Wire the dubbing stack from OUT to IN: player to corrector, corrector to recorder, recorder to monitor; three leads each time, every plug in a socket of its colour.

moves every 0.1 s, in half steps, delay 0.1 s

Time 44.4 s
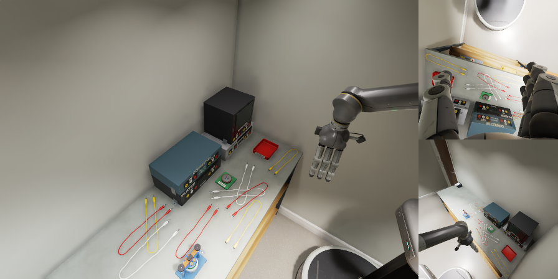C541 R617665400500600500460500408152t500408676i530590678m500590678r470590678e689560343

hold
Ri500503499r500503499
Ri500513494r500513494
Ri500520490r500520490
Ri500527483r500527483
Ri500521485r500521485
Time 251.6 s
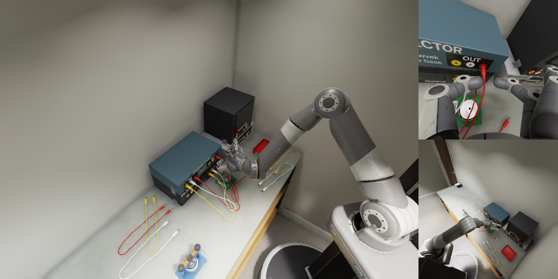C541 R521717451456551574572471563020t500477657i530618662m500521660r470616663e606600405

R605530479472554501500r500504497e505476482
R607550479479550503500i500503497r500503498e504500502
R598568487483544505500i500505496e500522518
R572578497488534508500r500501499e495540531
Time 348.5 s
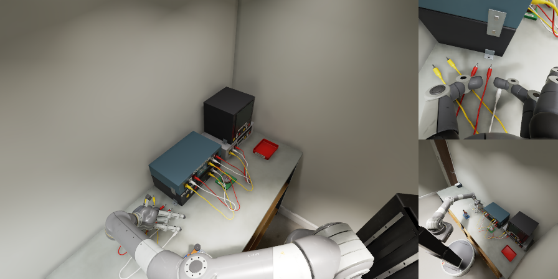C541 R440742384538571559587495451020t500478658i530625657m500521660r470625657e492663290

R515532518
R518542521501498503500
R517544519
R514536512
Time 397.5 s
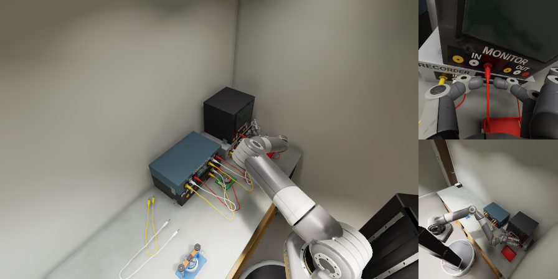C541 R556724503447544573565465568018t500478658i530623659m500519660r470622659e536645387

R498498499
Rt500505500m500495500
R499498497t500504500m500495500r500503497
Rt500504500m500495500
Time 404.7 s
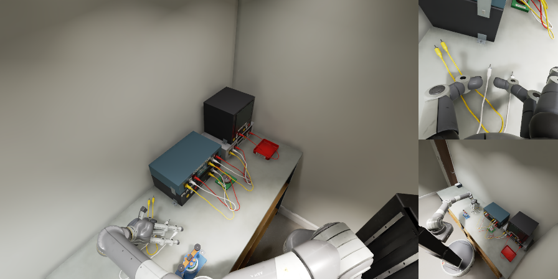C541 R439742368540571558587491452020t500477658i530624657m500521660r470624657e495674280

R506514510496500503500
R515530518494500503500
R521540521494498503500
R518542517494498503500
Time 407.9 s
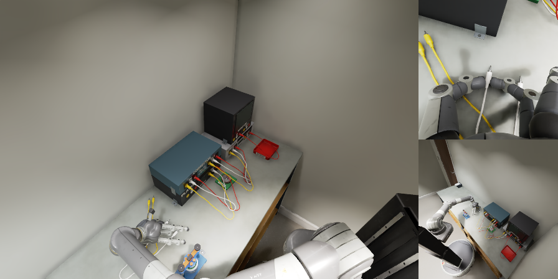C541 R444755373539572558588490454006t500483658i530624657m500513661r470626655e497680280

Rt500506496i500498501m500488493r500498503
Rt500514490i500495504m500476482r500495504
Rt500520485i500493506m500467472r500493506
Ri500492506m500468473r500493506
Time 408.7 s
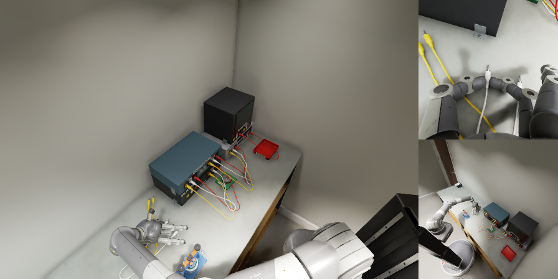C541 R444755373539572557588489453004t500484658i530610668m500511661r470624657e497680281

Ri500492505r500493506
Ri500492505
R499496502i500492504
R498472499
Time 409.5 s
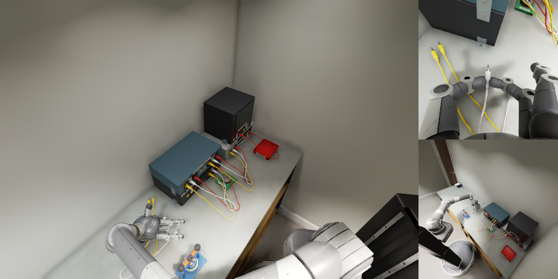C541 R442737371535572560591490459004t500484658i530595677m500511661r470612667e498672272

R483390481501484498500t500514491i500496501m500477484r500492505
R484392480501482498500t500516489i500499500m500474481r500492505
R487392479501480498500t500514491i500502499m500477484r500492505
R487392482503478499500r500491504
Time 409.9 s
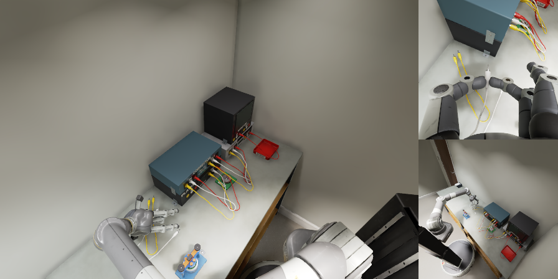C541 R438713367526571565596490472004t500484658i530591678m500511661r470603673e500658263

R488390484503478499500i500502499r500494503
R493390484501476498500t500512492m500480487r500495502
R495388488501476498500t500514491i500502499m500477484r500496502
R497390489500474500500t500517489m500474481r500497501e529438468
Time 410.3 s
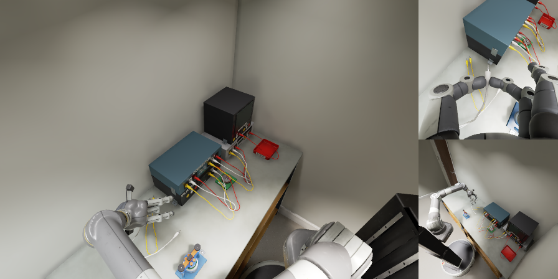C541 R436692364515571569599490488004t500484658i530592677m500511661r470596676e503647257

R498390492502474501500t500519487i500502500m500471478r500499500e528436474
R502390492502474501500t500521486m500468475e533428477
R504390493500472500500t500522484m500466472
R505390496500472500500
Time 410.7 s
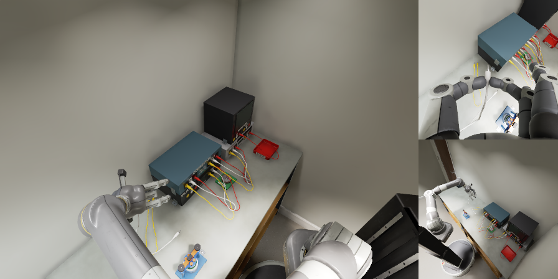C541 R436667362501571571599490509004t500484658i530595677m500512661r470594676e510631251

R505388498501472498500
R506388501501472498500
R507388504500472500500
R512390507499472502500
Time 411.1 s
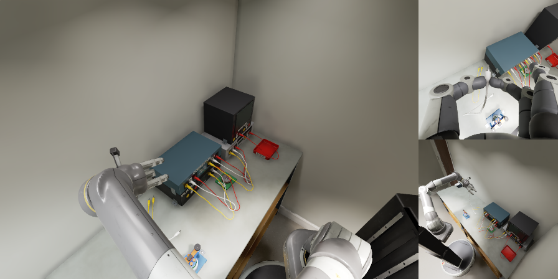C541 R436642361486571569595489531004t500484658i530595677m500512661r470594676e519613250

R514390508497474501500
R515390510498474499500
R515390515498474499500
R516390516498474499500
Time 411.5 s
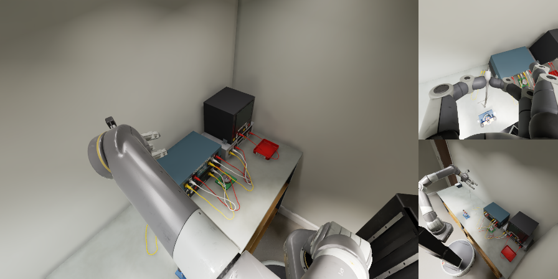C541 R439618363472572564586490550004t500484658i530595677m500512661r470594676e530594255

R518390517498474499500
R520392518498474499500
R521394520498476499500
R518402521498478499500
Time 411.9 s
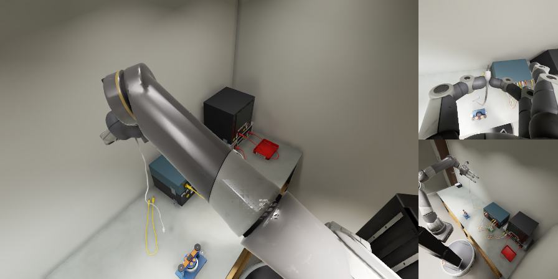C541 R443594366460573556574490566004t500484658i530595677m500512661r470594676e540579266

R515416518498480499500
R511438513498486499500
R509458509500490500500
R503480504
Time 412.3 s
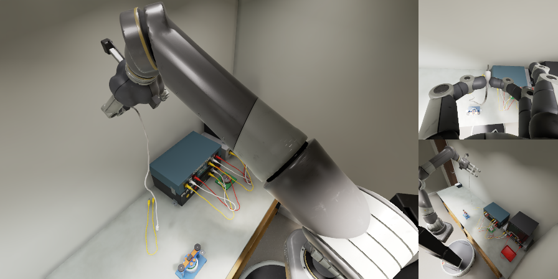C541 R446576370454574549564490576004t500484658i530595677m500512661r470594676e547570280

Rt500520486i500499500m500469476r500498501
Rt500517489i500496502m500473481r500494503
Rt500513491i500495502m500478485r500492503
Rt500511493m500482488r500497501
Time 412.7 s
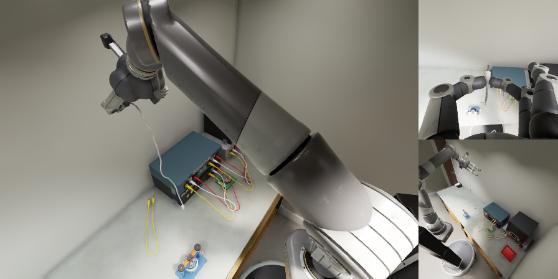C541 R446576370453574549564490576004t500484658i530592678m500511661r470589678e547570281

Ri500500499r500502499
hold
R500502500i500503498r500505498
hold
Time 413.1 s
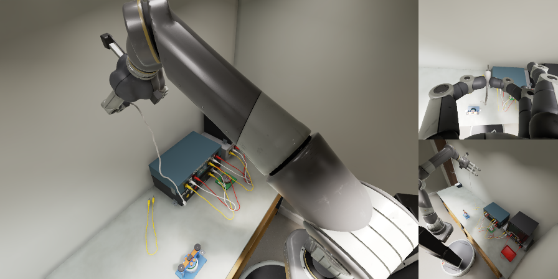C541 R446576370453573549564490576004t500484658i530591678m500511661r470591678e547570281

hold
Ri500502500
hold
hold
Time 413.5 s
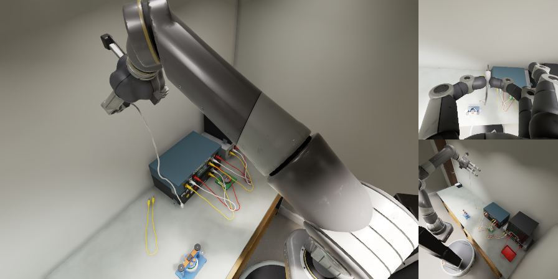C541 R446576370453574549564490576004t500484658i530594677m500511661r470593677e547570280

hold
hold
hold
hold
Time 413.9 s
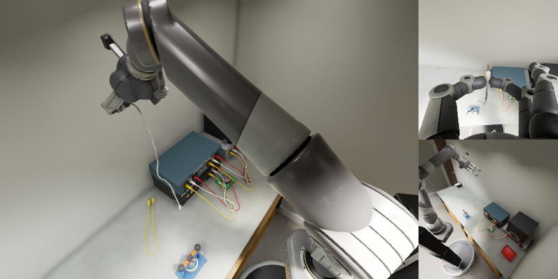C541 R446576370453573549564490576004t500484658i530594677m500511661r470593677e547570280

hold
hold
hold
hold
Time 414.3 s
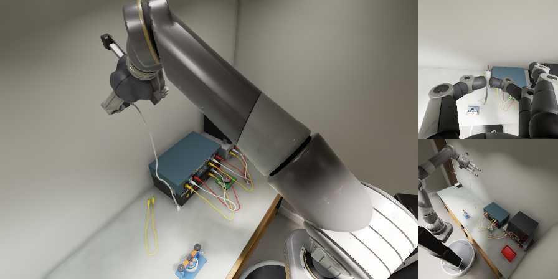C541 R446576370453573549564490576004t500484658i530594677m500511661r470593677e547570280

hold
hold
hold
hold
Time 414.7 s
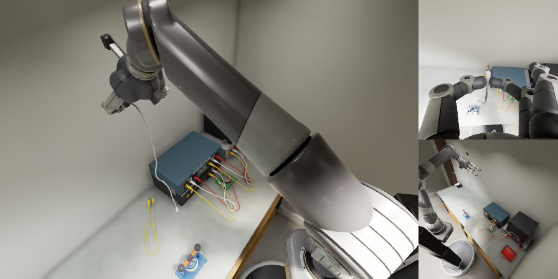C541 R446576370453573549564490576004t500484658i530594677m500511661r470593677e547570280

hold
hold
hold
hold
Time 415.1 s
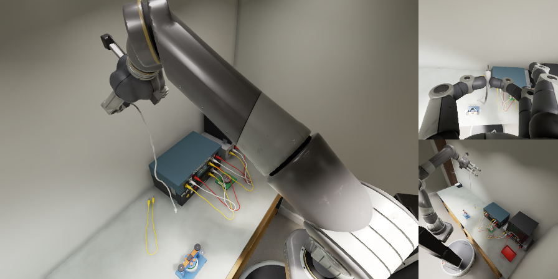C541 R446576370453573549564490576004t500484658i530594677m500511661r470593677e547570280

hold
hold
hold
hold
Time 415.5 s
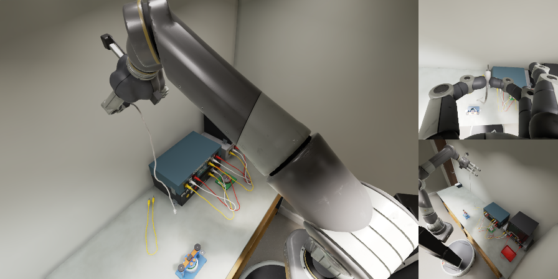C541 R446576370453573549564490576004t500484658i530594677m500511661r470593677e547570280

hold
hold
hold
hold
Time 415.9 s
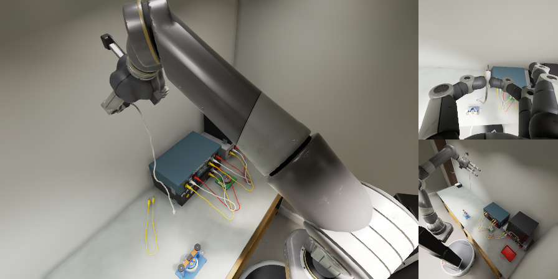C541 R446576370453573549564490576004t500484658i530594677m500511661r470593677e547570280

hold
hold
hold
hold
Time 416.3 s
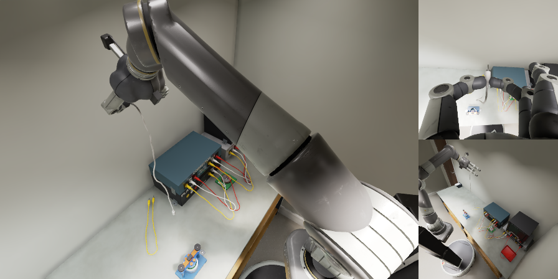C541 R446576370453573549564490576004t500484658i530594677m500511661r470593677e547570280

hold
hold
hold
hold
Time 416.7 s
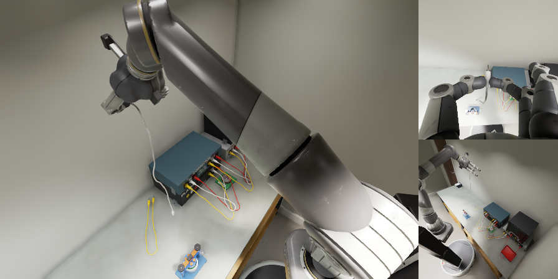C541 R446576370453573549564490576004t500484658i530594677m500511661r470593677e547570280

hold
hold
hold
hold
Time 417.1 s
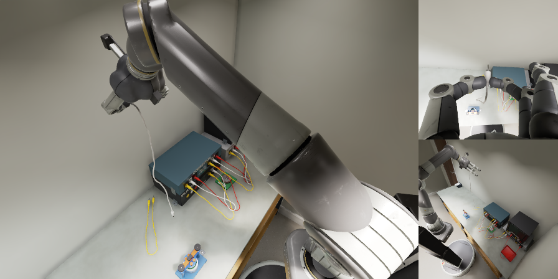C541 R446576370453573549564490576004t500484658i530594677m500511661r470593677e547570280

hold
hold
hold
hold
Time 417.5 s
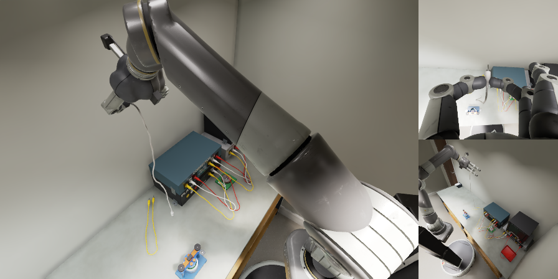C541 R446576370453573549564490576004t500484658i530594677m500511661r470593677e547570280

hold
R521492507501504498500
R541482520503508495500
R550480550506512494500
R544482581507516492500
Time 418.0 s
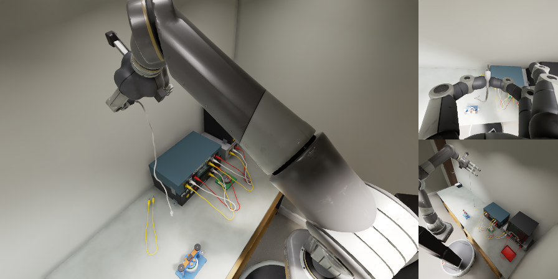C541 R450574372456574551566488574004t500484658i530594677m500511661r470593677e548569280

R539486599507518492500
R538490601507514492500
R549492593506508494500
R558492589502504496500
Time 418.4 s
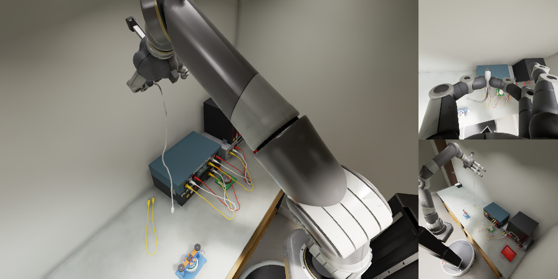C541 R461571395468573560574480565004t500484658i530594677m500511661r470593677e542569292

R567496585501500498500r500501500
R572498581498494499500
R579500573497490501500t500512493m500480487
R584502571496488503500t500514491m500477484
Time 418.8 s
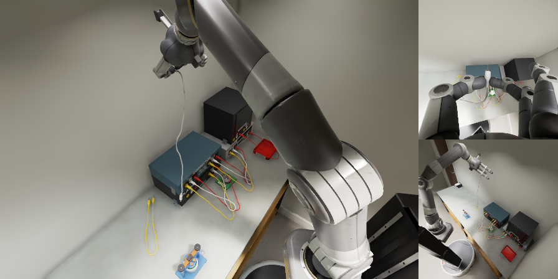C541 R476570413468574559572479566004t500484658i530594677m500511661r470594676e549565301

R584506567494486503500t500516489m500474481
R586508563492484502500t500518487m500471478
R592512557490484501500t500520486m500468475
R596518550490486501500t500522484m500466472e524494539
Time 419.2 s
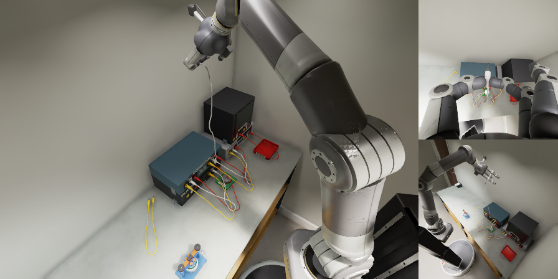C541 R495572427460576551564484575004t500484658i530594677m500511661r470594677e560562312

R595526539490488501500e520496529
R594534529488488500500
R596540516487492499500
R597548506487494499500
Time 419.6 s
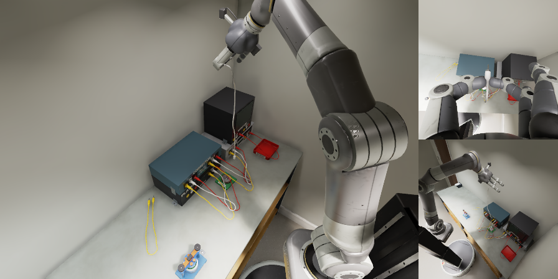C541 R516579435455580540557491582004t500484659i530594677m500511661r470594677e566561318

R590554490488496498500
R586558481486498497500
R581564481486498497500
R577570485489498496500
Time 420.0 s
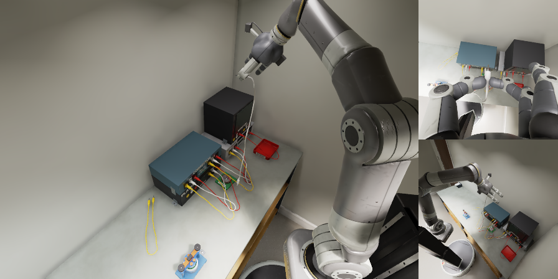C541 R536591433454584530554499584004t500484659i530594677m500511661r470594677e577559316

R573576492492498493500
R568580501495498493500
R562584516498498492500
R554586530502496492500t500521485m500467474
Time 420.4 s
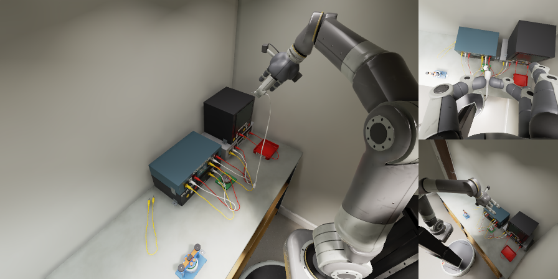C541 R552608432457587525552501585004t500484659i530594677m500511661r470594677e579558317

R545586538505496491500m500467473
R542584544507496492500t500522484m500466472
R536584552511494492500
R530584558514494492500e453524556
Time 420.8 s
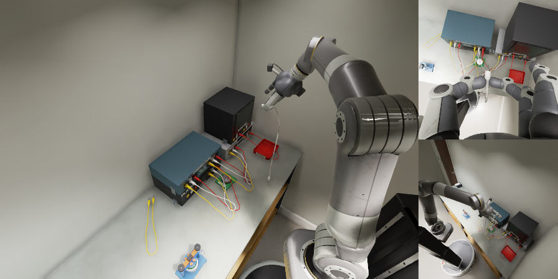C541 R562627441460588527549495587004t500484659i530594677m500511661r470594677e568562327

R525582562514496492500
R522580564516496493500
R520578568516496495500
R521574571518496496500
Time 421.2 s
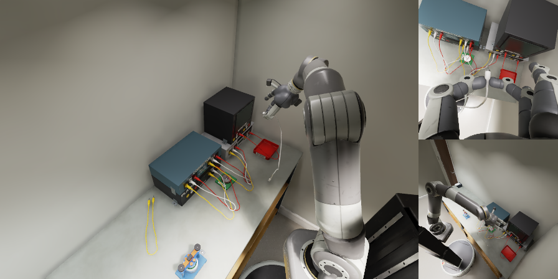C541 R568646454464587534544485588004t500484659i530594677m500511661r470594677e560569341

R517572573522498498500
R515570577522498501500
R513568580521498503500
R511564584522498505500e500546571
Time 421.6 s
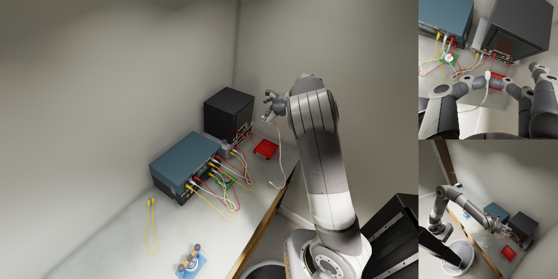C541 R572662471463582544542472587004t500484659i530594677m500511661r470594677e560577357

R507558586524500506500e504550568
R505554590526500507500e514552567
R504552591526500510500e520558568
R504550593526500512500
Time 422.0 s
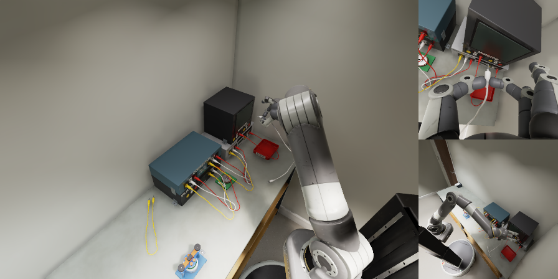C541 R575676490458572556542461582004t500484659i530594677m500511661r470594677e562589372

R500554591524502511500
R499560584520504509500
R499572572516506509500
R499582564510508508500
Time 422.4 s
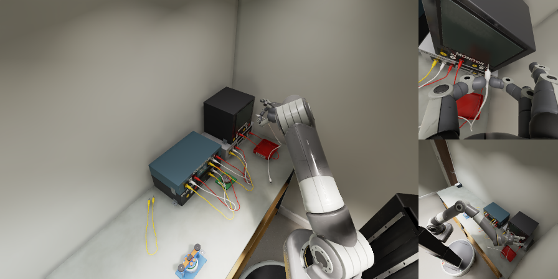C541 R576687508455561565546453576004t500484659i530594677m500511661r470594677e566601383

R498590549502512505500
R500596534496516503500
R498600517492518502500
R497600510487520502500
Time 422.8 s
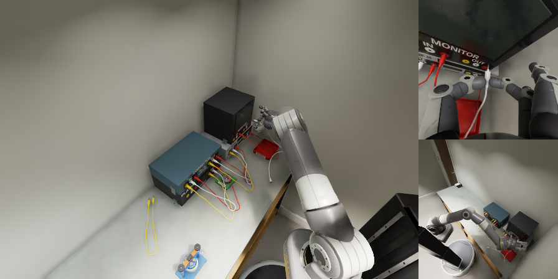C541 R577708518458559569554454571004t500484659i530594677m500511661r470594677e569618393

R495602509486520501500
R492600511486516501500e484572516
R490592515488512500500
R486580517491508500500
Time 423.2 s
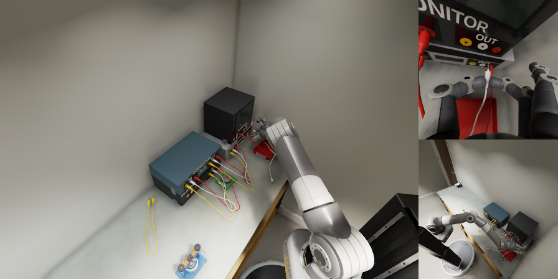C541 R578733521467566567564464567004t500484659i530594677m500511661r470594677e567637398

R486558517496506500500
R487536516
R491516509
Rm500468474
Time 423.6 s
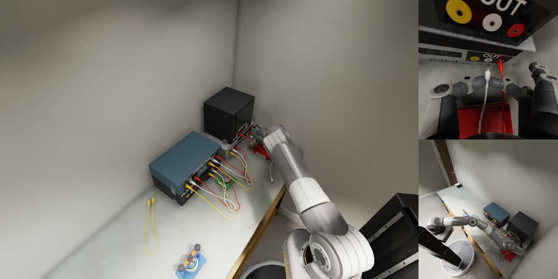C541 R576745524469569566567466566004t500484659i530594677m500511661r470594677e568646399

Rt500519487i500497501m500472479r500496501
Rt500516489i500494502m500476483r500494502
Rt500512492m500481488r500494502
Rt500511492i500499500m500482489r500499500
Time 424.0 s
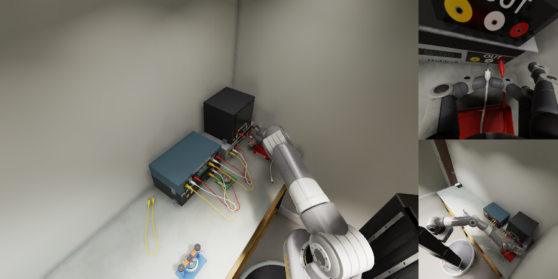C541 R575745524469568566567466566004t500484659i530592678m500511661r470591678e568646399

Ri500502499r500503499
R498498499i500504499
Ri500504499r500504499
hold
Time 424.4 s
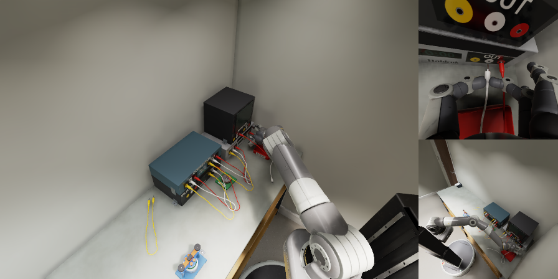C541 R575745524469568566567466566004t500484658i530592677m500511661r470592677e567646399

hold
hold
hold
hold
R503502506496500498500
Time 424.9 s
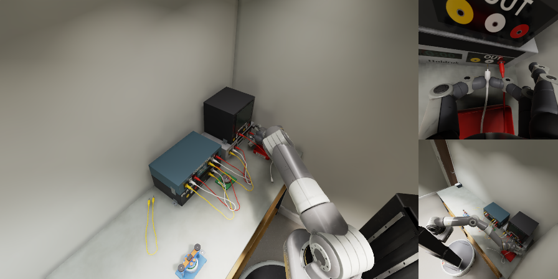C541 R575745524469568566567466566004t500484658i530594677m500511661r470594677e567646399

R503504511494502494500
R500504509
R494500506
R495500504
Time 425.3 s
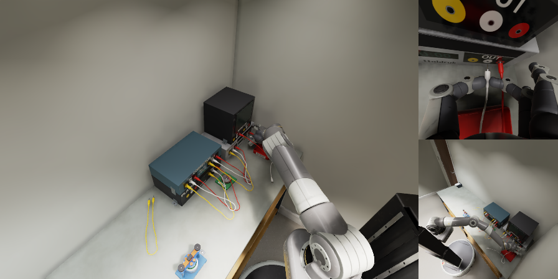C541 R575746526471571564566466567004t500484658i530594677m500511661r470594677e568648400

R494500506
R493500505
R494500503
Rt500512492i500500499m500480486r500501499
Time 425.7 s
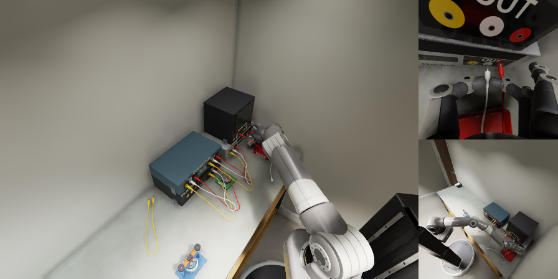C541 R574746527472571564566466567004t500484658i530594677m500511661r470594677e568649400

Rm500480487
Rt500511493m500482488
Rt500513492i500501500m500478485
Rt500516489m500474480
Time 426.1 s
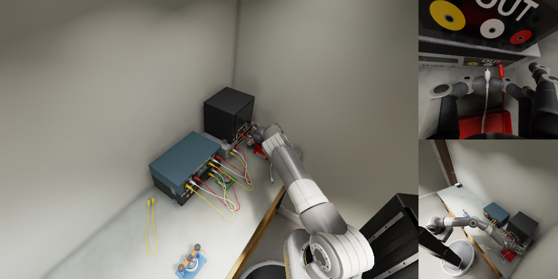C541 R574746527472571565566466567004t500484658i530594676m500511661r470594676e568649400

R499500502504500505500t500519487m500471477
R501498503509498509500t500520486m500468474
R503498504512498511500i500499500r500499501
R504496505510500510500
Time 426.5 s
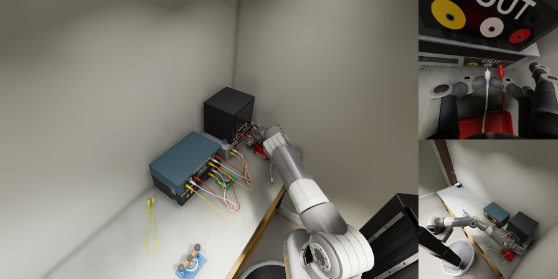C541 R574746527468567567567466566004t500484658i530595676m500511661r470595676e570649400

R500496504506500506500t500522484m500466471
R495498504i500501500
R492498507
R486498508m500465470r500501500
